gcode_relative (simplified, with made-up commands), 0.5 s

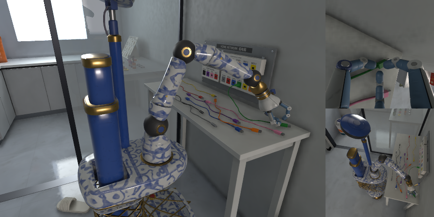R 599 -211 20, 50 -36 -79, -18 -93 31, 19, tips 0 -18 133, 15 8 133, -15 9 133. Base. Camera -236 -756 443, 37 84 -39, 91 -40 -1

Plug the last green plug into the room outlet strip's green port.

G91 G1 X4.7 Y-6.0 Z-12.4 A0.0 B0.0 C-0.2 S19.3
